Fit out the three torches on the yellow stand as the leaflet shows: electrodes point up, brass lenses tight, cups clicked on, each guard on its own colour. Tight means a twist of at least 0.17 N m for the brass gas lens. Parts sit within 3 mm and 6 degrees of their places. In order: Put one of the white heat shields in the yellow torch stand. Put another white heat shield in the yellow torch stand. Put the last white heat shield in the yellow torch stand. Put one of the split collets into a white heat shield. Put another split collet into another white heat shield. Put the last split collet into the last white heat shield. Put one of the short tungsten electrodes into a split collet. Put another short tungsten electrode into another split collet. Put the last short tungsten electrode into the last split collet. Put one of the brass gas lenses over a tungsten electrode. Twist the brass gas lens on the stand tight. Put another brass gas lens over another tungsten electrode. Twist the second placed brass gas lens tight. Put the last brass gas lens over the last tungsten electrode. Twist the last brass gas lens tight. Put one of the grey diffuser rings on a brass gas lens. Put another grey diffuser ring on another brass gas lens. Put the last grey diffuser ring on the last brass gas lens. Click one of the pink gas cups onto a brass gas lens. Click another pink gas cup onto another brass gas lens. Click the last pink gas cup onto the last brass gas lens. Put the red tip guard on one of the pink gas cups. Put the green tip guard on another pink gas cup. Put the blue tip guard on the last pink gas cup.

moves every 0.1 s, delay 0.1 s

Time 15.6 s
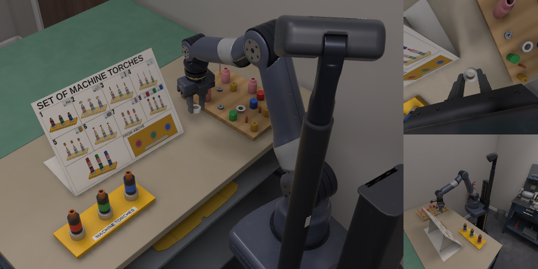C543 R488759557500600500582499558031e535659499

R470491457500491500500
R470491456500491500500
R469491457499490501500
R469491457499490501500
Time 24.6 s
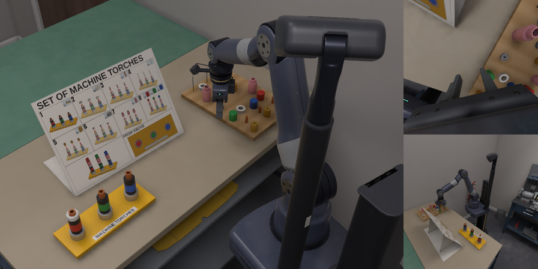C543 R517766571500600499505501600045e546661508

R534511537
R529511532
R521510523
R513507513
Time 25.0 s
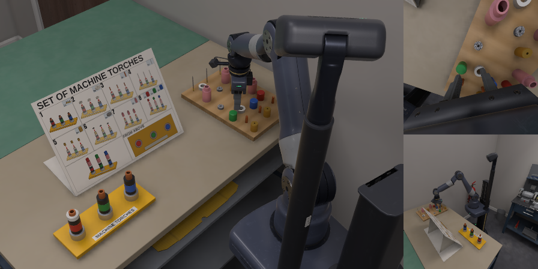C543 R531772587500600500503500600045e549667518

R505503504
R501501501
R500500499500499500500
hold
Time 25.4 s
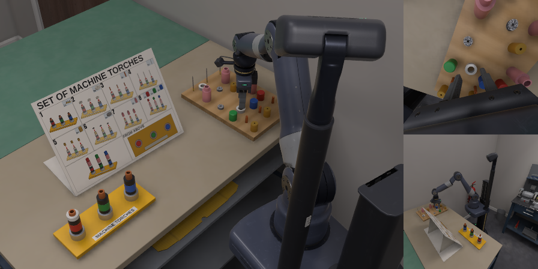C543 R533773589500600500503500600045e550668519

hold
hold
R500502500
R499508500
R499514500
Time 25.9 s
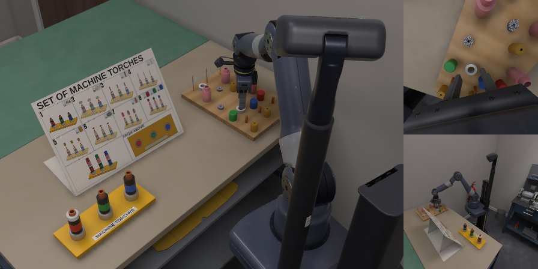C543 R533774589500600500502500600045e550669520

R500516500
R501514500
R501511499
R500506499
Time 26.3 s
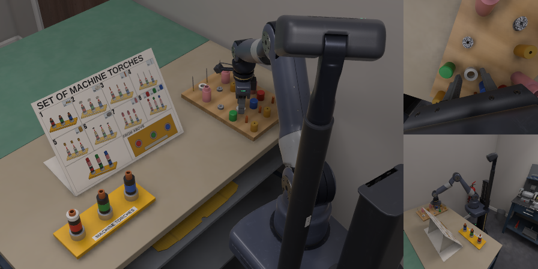C543 R532781589500600500502500600045e549671523

hold
hold
hold
R501499499500500500460
R501500499500500500460
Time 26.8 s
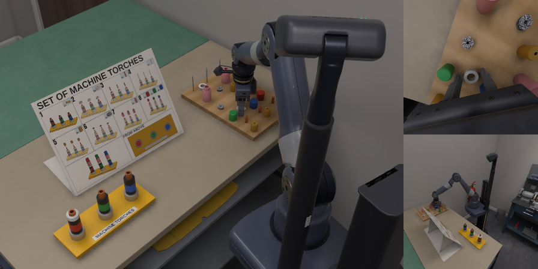C543 R532782589500600500502500600045e549671523

R501500500500500500460
R500499500500500500464
R500499499
hold
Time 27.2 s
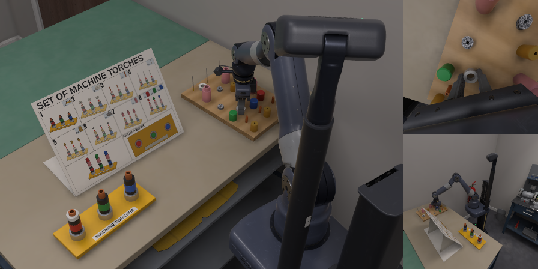C543 R532782589500600500502500600030e549671523

R500495499
R500486499
R498473497
R494461492
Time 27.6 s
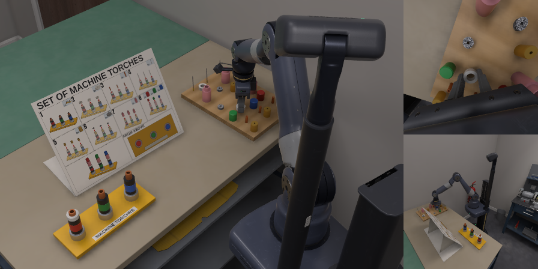C543 R531774588500600500503500600030e549669520

R488455485
R482457478
R477461472
R473468468
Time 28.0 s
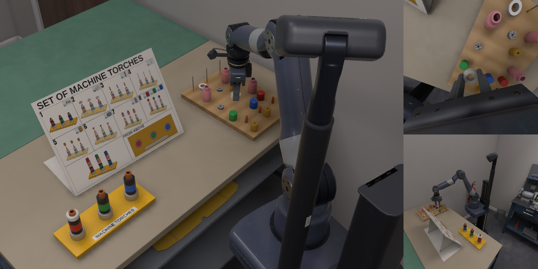C543 R524758580500600500502500600030e549660508

R471474465
R469479464
R468483463
R467486461
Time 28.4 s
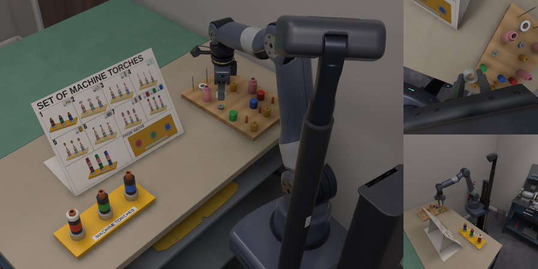C543 R508747562500600500503500600030e547655495

R467489461
R466491460
R465493460
R466495460
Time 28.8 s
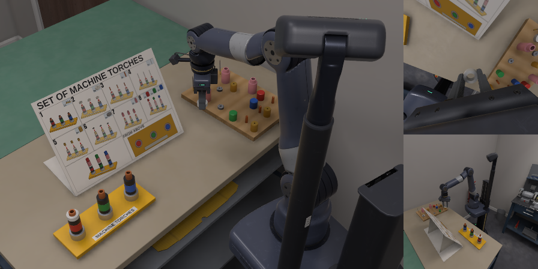C543 R494744547501600501503499600030e544652487

R466497461
R466498461
R466499460
R465500460
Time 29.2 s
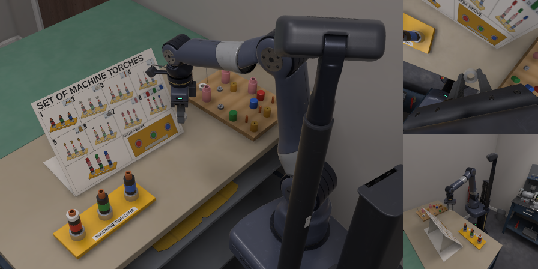C543 R479743530501600501503499600030e541652481

R465501461
R466503461
R466504460
R465504460
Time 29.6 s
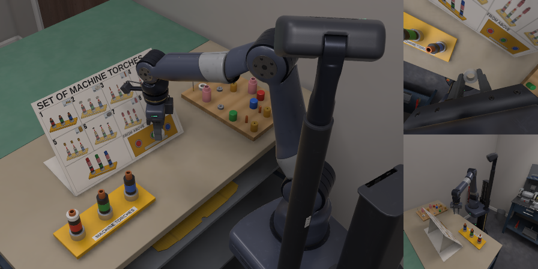C543 R463744513501600501503499600030e534654478

R465505460
R466506461499500501500
R466507461
R467508462
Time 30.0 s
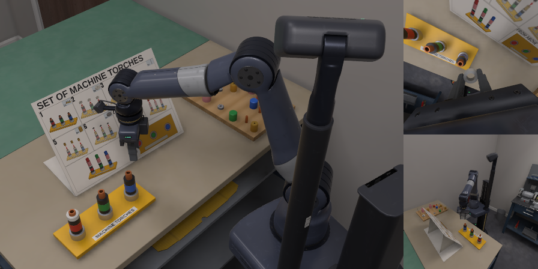C543 R447747495501600500503500600030e523658474

R467509462
R467510462
R472510467
R481509477
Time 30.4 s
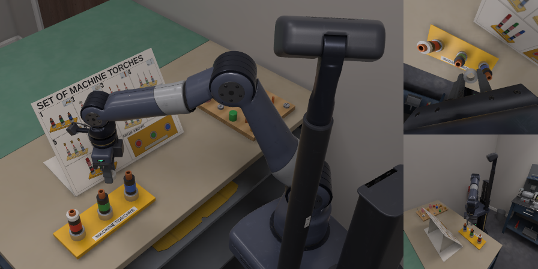C543 R432752479501600500503500600030e512664469

R490507487
R496504495
hold
hold
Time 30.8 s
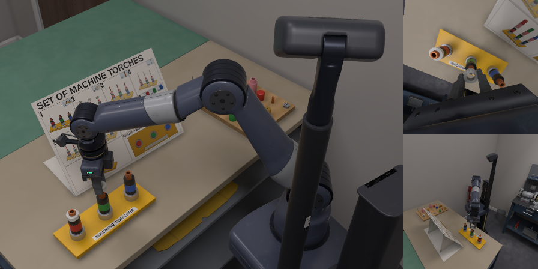C543 R429754476500600500503500600030e509666468

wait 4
R501500500
R501502501
R501503501
R501504501
R501505500
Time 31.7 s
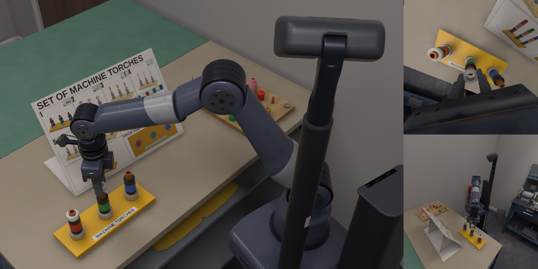C543 R429755476500600500503500600030e509666468

R501505500
R501504500
R501503500
R501504500
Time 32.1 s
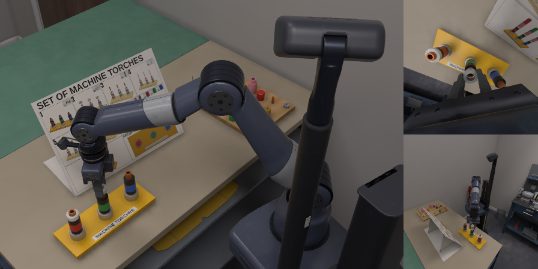C543 R429757476500600500503500600030e508667468

R501504500
R501504500
R502505500
R502505500
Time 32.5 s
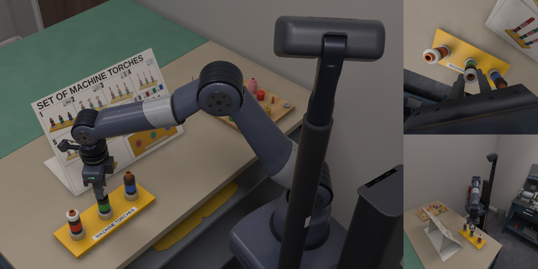C543 R429760476500600500503500600030e507667469

R501505500
R501505500
R501505500
R501504500
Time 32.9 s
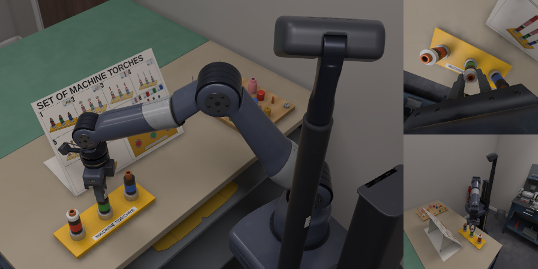C543 R429762476500600500503500600030e506668469

hold
R501501500
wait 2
R501501500500500500512
hold
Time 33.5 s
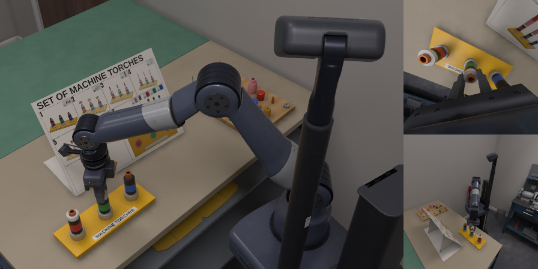C543 R429763476500600500503500600032e506668469

hold
hold
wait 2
R501496501
R501489501
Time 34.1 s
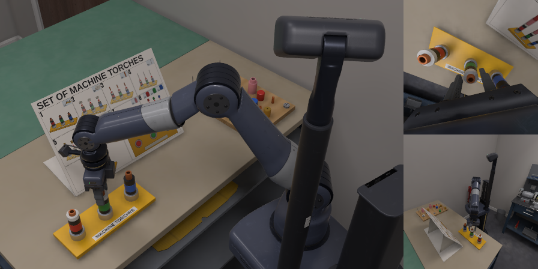C543 R429763476500600500503500600042e506668469

R504481504
R512478515500501500500
R519479528500502501500
R525485538500503501500
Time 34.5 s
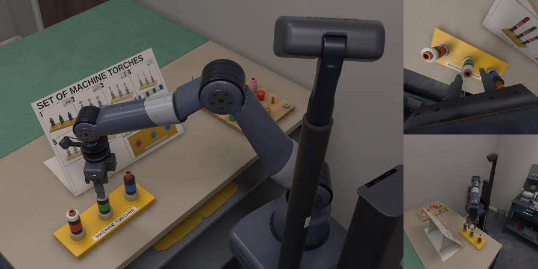C543 R432756481500600500504500600042e512664471

R528492542500504501500
R529496544500505501500
R529498546500505501500
R527500545500505500500
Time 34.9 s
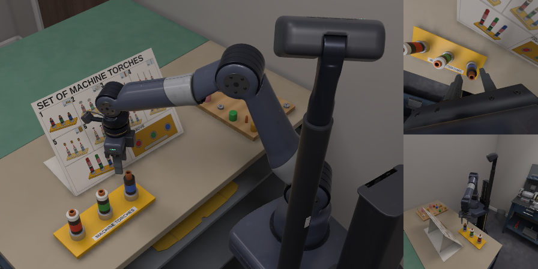C543 R444752499498600500510500599042e521659477

R527502546501505500500
R527502546501505501500
R526503545501505501500
R526504547501505501500
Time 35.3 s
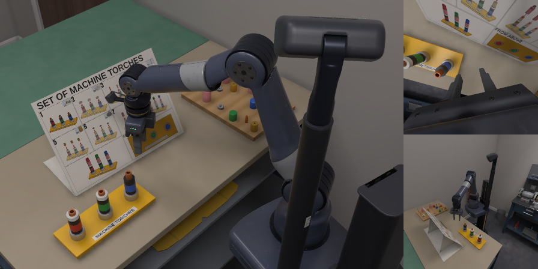C543 R457753522497600500518500598042e527658484

R525505546501504501500
R525505548500505501500
R524505547500505501500
R523506547501505501500
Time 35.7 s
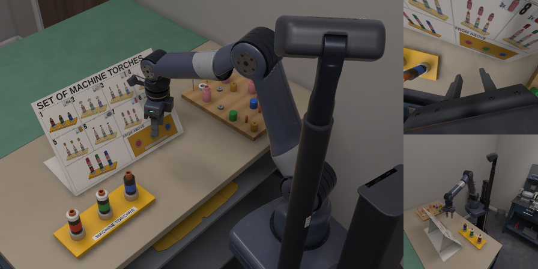C543 R468756542495600500525501597042e529659493

R523506548501505501500
R522507548501505501500
R521507548501505501500
R521507548501505500500
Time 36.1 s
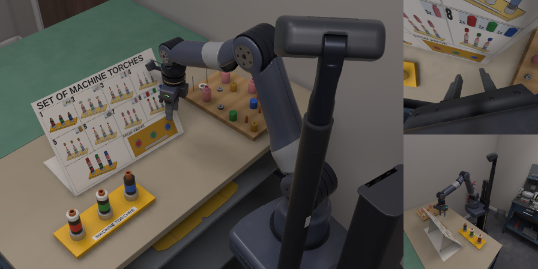C543 R478759564493600501532501595042e531664503

R521508548501505500500
R520509548501505501500
R519508548501504501500
R518508549501504501500
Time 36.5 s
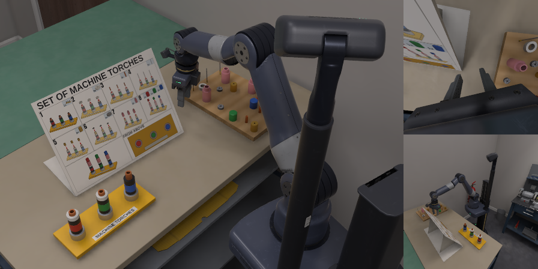C543 R486763582493600502539501592042e532671516

R518509548501505501500
R517510548501505501500
R516511549501504501500
R516512548501503501500
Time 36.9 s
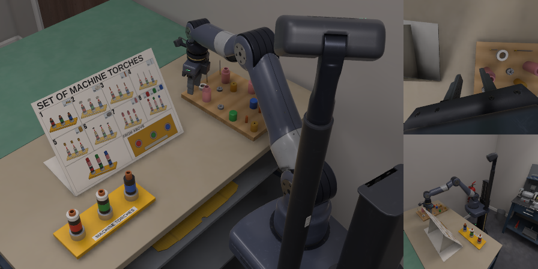C543 R494768606492600503545501589042e533685530

R514512543
R511510531501501500500
R506508519
R503503508
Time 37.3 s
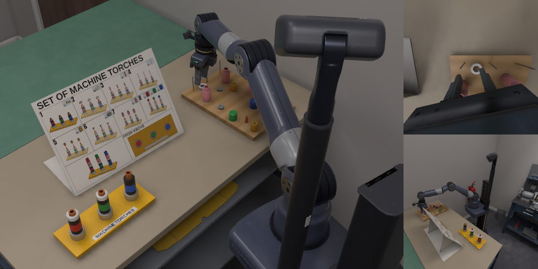C543 R499772620491600504547501588042e534699540

R501501502
hold
hold
hold
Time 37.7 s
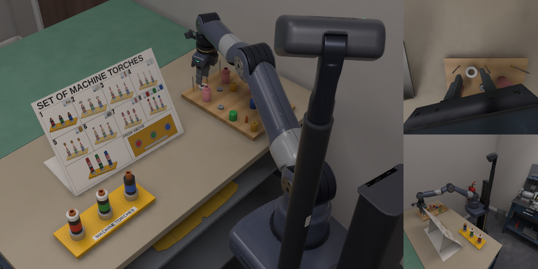C543 R499773621491600504547500588042e534700540

hold
R501504499
R501511498
R501516499
R501516499
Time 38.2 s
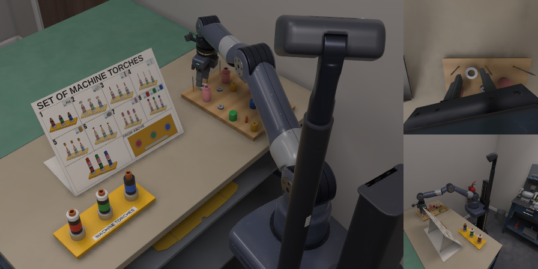C543 R500777621491600504547500588042e534701541

R501513499
R501509499
R500505499
hold
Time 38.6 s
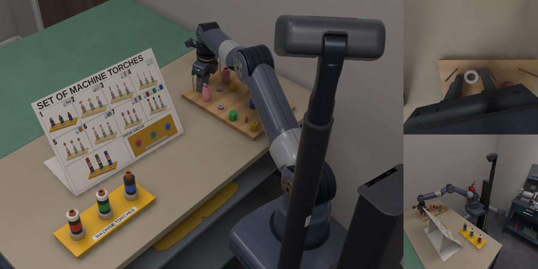C543 R500782621491600504547500588042e534702541

hold
hold
R501499500500500500460
R501499500500500500460
R501499499500500500460
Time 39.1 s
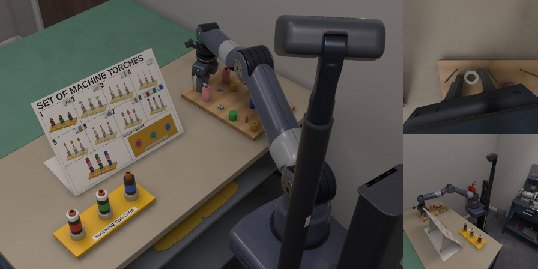C543 R500782621491600504547500588031e534702542

hold
R500496499
R500487498
R501474495
